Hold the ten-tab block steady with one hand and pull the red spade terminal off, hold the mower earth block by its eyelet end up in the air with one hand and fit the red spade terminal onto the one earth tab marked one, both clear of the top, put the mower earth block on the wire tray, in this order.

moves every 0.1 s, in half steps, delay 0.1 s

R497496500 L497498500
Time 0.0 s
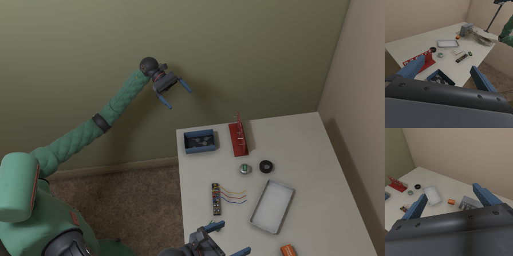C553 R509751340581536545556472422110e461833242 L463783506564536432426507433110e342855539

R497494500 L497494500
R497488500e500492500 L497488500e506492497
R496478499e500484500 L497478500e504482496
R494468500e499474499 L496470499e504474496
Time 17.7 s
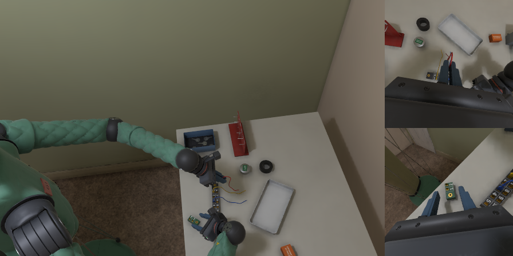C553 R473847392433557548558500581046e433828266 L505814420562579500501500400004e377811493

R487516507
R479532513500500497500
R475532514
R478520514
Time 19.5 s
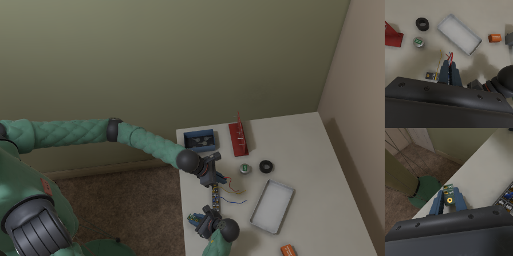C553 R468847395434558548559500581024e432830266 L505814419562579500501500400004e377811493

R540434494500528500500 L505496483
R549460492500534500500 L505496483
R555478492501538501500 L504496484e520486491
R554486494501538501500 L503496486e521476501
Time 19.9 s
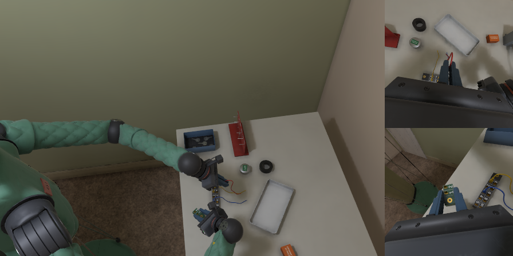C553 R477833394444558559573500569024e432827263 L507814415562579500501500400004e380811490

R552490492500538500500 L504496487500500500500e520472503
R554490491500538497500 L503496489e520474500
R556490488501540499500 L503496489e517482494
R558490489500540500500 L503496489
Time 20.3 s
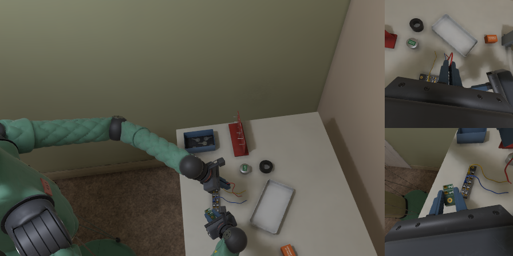C553 R489831392462557573589500546024e428828260 L508814412562579501501500400004e383806491

R556490491500538500500 L503496489
R555490492500538500500e487516510 L503498491
R555488495500538500500e489518514 L501496493
R551486502499534499500 L501496493
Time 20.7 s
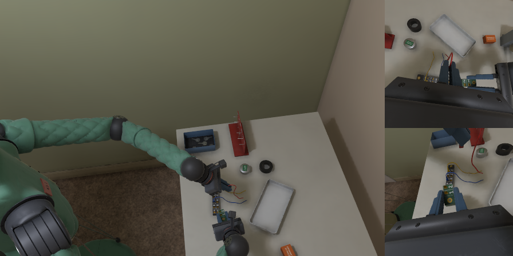C553 R502830390484557581598500519024e423830260 L510814410562579501501500400004e384805490

R533484515500524497500 L500496494
R512486525 L500498494
R500490520 L499496496
R499494507
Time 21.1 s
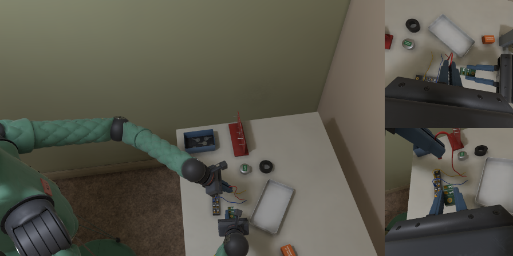C553 R509827393499557582600500502024e424832263 L510814409562579500501500400004e385805489

R497496500500500500500
hold
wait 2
R496488527
R496478552
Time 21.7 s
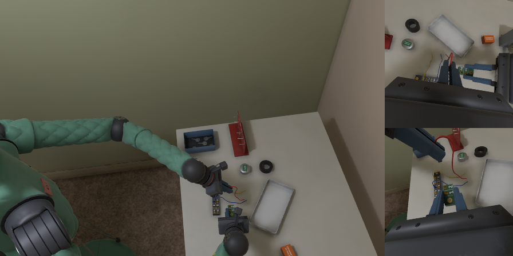C553 R509827393499557582600500501024e424832263 L510814408562579501501500400004e385805489

R499476561501502499500
R498478554
R496482544503500500500
R497484528e516510532
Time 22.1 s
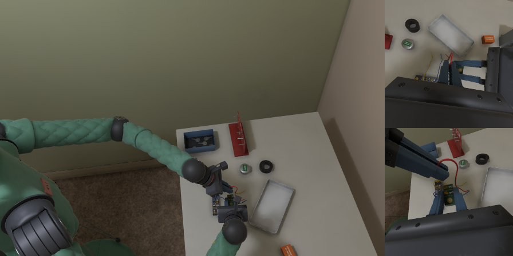C553 R509824405500557582600499501024e431833270 L510814409562579500501500400004e385805489

R497488517
R497490509
R497490503
R496488501
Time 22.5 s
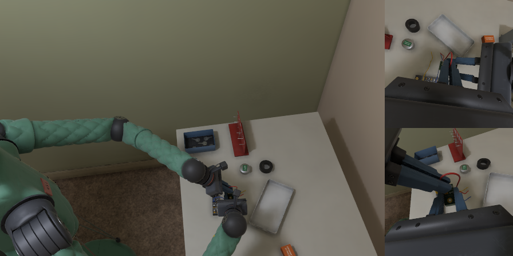C553 R510822409499556583600500501024e433834274 L510814408562579501501500400004e385805489

R497486500
R497486500
R497486500
R497484500
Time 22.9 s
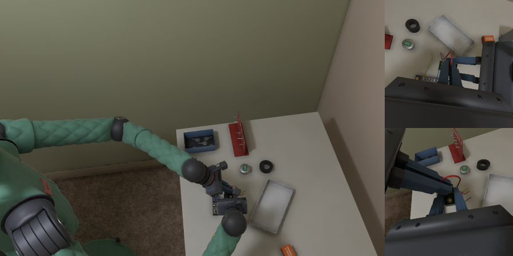C553 R509820409499556583600500501024e434834274 L510814409562579501501500400004e385805489

hold
hold
hold
hold
R497490500503500500500 L497508500500500486500
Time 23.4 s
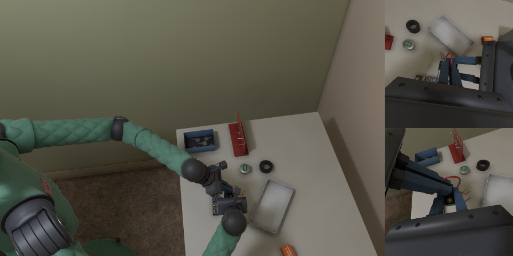C553 R509819409499557582600500501024e434833274 L510813409562578501501500400004e385804489

L494510500501500476500
L496512501500500494500
L500514500499500521500
L503516497499500535500
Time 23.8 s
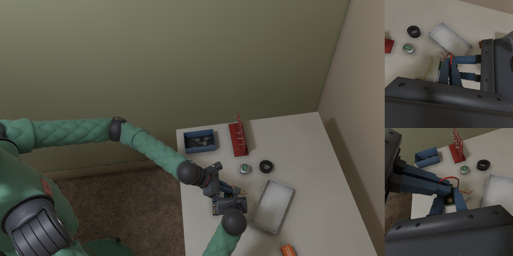C553 R509819410499557582600500501024e434833274 L510813409569573501501500400004e383807490

L503518497499500535500
R499488499503500500500 L499514499499500510500
L494512500500500480500
L492510500501500465500
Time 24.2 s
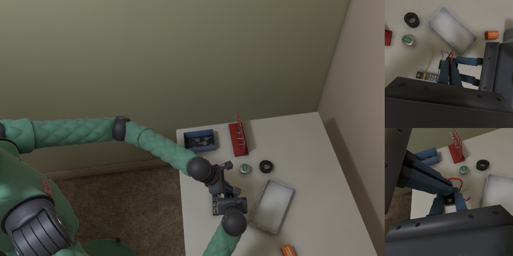C553 R510820409500557582600500501024e434833274 L511814409555584501501500400004e388802487

R494486500 L492510500500500469500
R496488499506500500500 L497514500499500496500
R499488499 L501518499499500524500
L506520497500500537500
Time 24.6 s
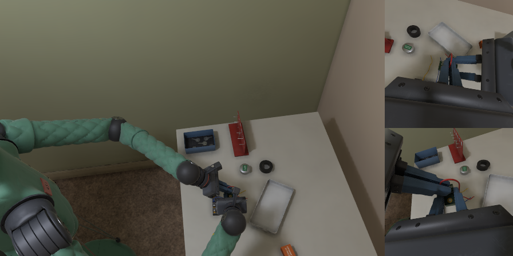C553 R509820410500556583600499501024e434833274 L510814409569572501501500400004e382807490

L503518497499500535500
L499514499499500510500
L494510500500500480500
L490510502501500467500
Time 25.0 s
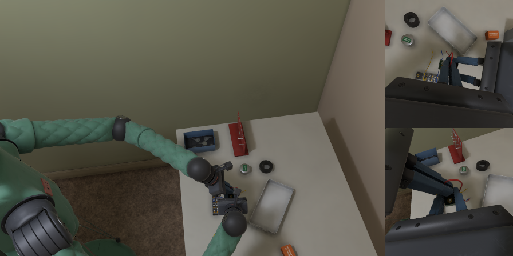C553 R510820409499556583600500501024e434833274 L511815408555584501501500400004e388802487

R494486500 L492510500500500472500
L499514499499500496500
L503518497499500521500
L504518496500500534500
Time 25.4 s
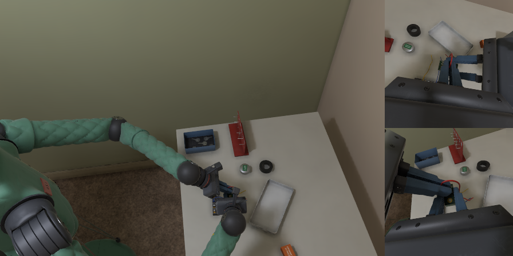C553 R509819410500556583600499501024e433834274 L510815409568573501502500400004e383807490

R499488499 L501518499500500531500
L497514500499500507500
R494486500 L494508500500500486500
L494500500500502486500
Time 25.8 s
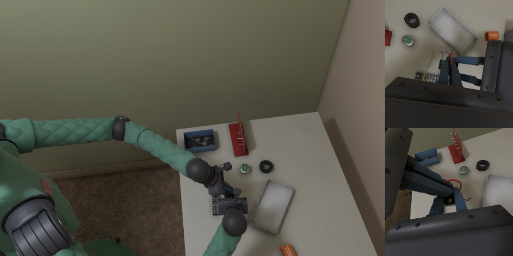C553 R510820410499556583600500501024e434833274 L511816409556583501502500400004e387803488

R496486499501500501500 L496492499
R497492497499500501500 L500488497499500499500
L500484497
R497500500499500501500 L499486499
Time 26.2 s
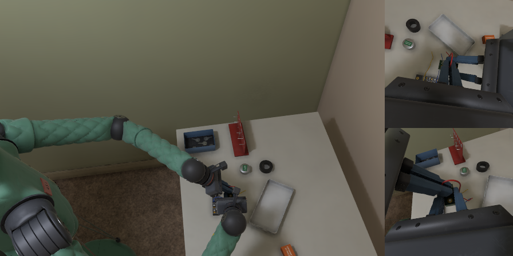C553 R509818409500556583600499501024e434833274 L510814409561579501501500400004e386804489

hold
hold
R494504500
L497492500
L497498500
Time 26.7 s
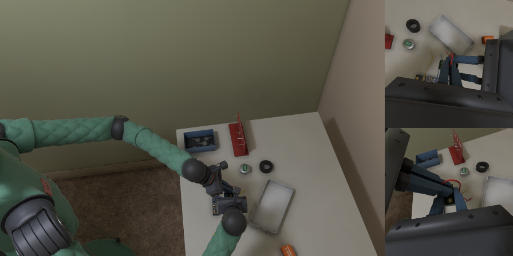C553 R510817409500556583600499501024e434833274 L510813409561579501502500400004e386803489

L497502500501500499510
L497502500501500499509
hold
hold
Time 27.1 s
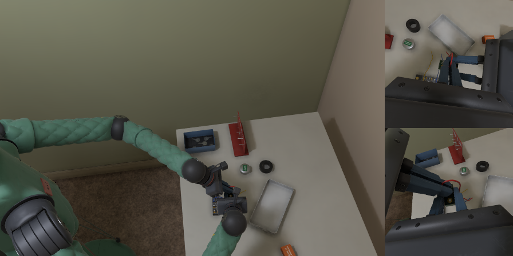C553 R510818409500556583600499501024e434833274 L510814408561579501502500400005e386803489

L492492500
L480476500
L466460506
L455450529
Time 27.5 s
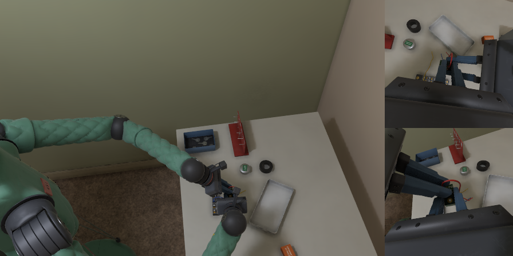C553 R509819409499556583600500501024e434833274 L509812408562579501502500400013e386803490

L451448547500500500540
L458456551499500501540
R507498501500496500500 L471468544499500501540
R533498504500484500500 L485484524500500500540
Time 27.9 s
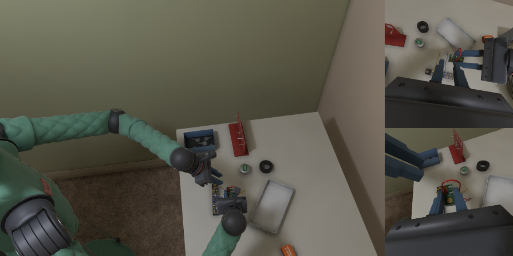C553 R509818409499556583600500501024e434833274 L500802416562579501502500400034e381801499

R558498506500472500500e568478542 L494494506500500500540
R574498508499466501500e583472556 L500498500500500500540
R575500506497464500500e584468563 L499498501500500500540
R576496508499462499500 L496496501500500500521
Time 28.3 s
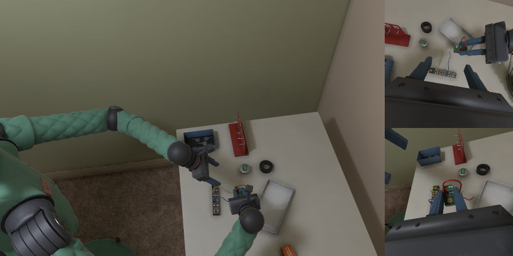C553 R520819411485557581598500518024e445829280 L499801419562579501502500400089e380801501

R574496508499464499500
R578496506499462499500
R576498505500464500500
R575498506500464500500
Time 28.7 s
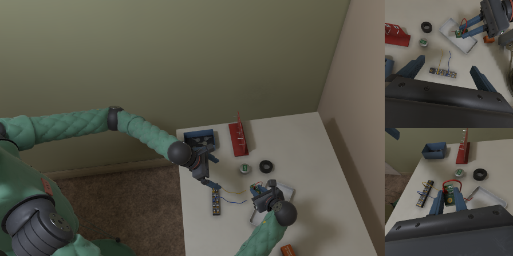C553 R537820412463557573589500545024e463820294 L499801420561579501502500400110e380801501

R568498505499468499500
R558496504500472497500
R541494501500480497500
R517494500499490499500e529470536
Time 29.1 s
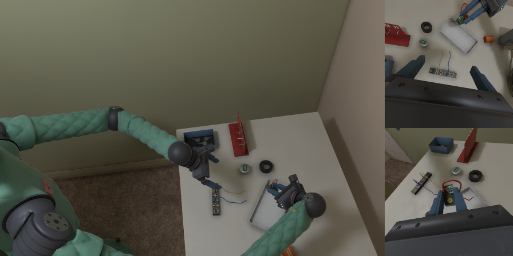C553 R553820413446556563576500565024e477810310 L499801420561579501502500400110e380801501

hold
hold
R497496500 L496496499
hold
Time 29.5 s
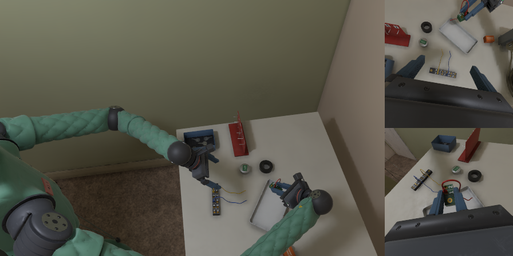C553 R555820413444557560573500569024e480806312 L499801420562579501502500400110e380801501

hold
R499528501
R497562500 L497496500
R491588497
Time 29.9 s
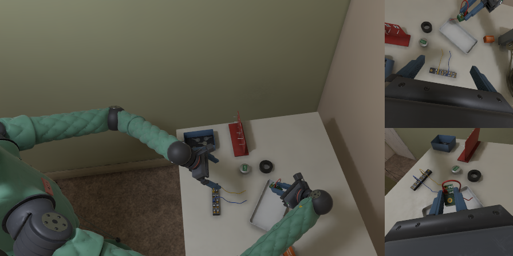C553 R555822413444557560573500569024e479807313 L499801420561579501502500400110e380801501

R487592490
R480584483
R474568480e480526503
R477550483e485522507
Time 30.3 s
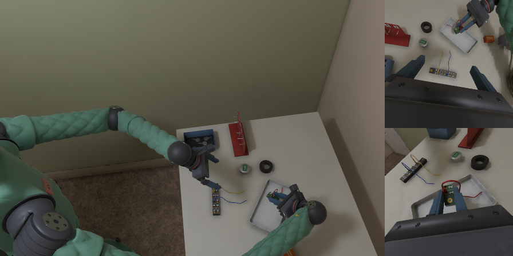C553 R553842411444557560573500568024e475812312 L499801420561579501501500400110e380801501

R483538489e492512511
R490528493e499506516
R496522496499500499518e502504521
R497512497e504500521
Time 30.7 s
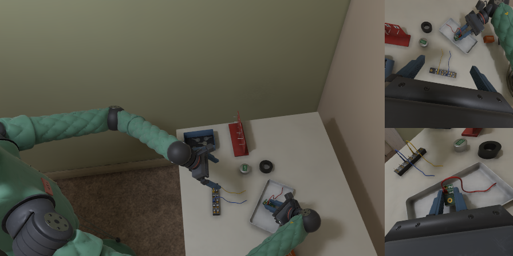C553 R550851409444557560573500568024e472816310 L499800420562579501502500400110e379801501

hold
R497496500
hold
hold
hold
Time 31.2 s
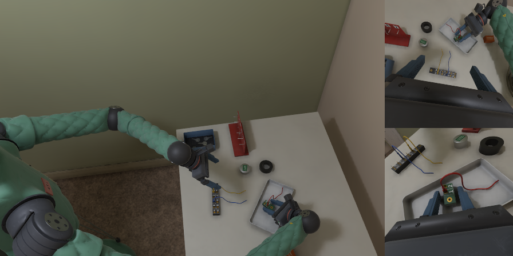C553 R550853409444558560573500568042e472816310 L499801420561579501502500400110e380801501

R508482489
R517462477
R521434473
R520414477
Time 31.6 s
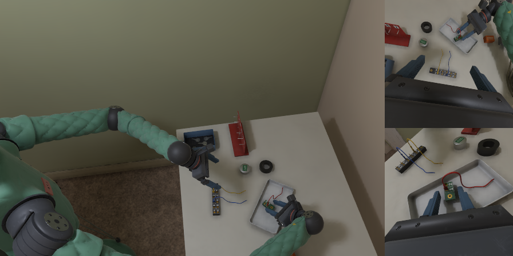C553 R553849405444558559573500568042e473814309 L499801420561579501502500400110e380800501

R515402481
R510406484500500500540
R507414490503500500540e527460498
R504434493500500500540e525462497
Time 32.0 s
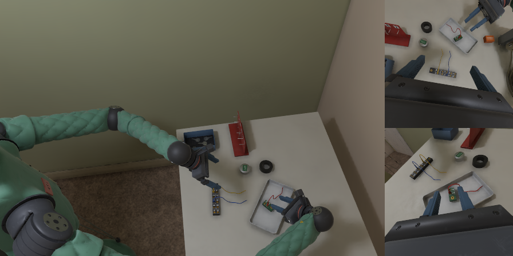C553 R556830402444558560573500568042e477808305 L499801420562579501502500400110e379801501

R501460496500500500540e517476505
R499486499500500500539
hold
hold
